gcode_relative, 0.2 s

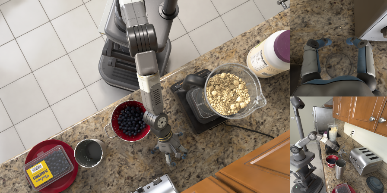R 533 339 65, 49 54 -68, 20 -83 -51, 116, tips 0 -32 122, 34 0 123, 0 97 107, -98 0 107. Camera 466 172 1149, -12 -1 -99, -28 96 2

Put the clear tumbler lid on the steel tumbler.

G91 G1 X-0.1 Y0.3 Z-5.1 A0.0 B0.0 C0.0 S116.1
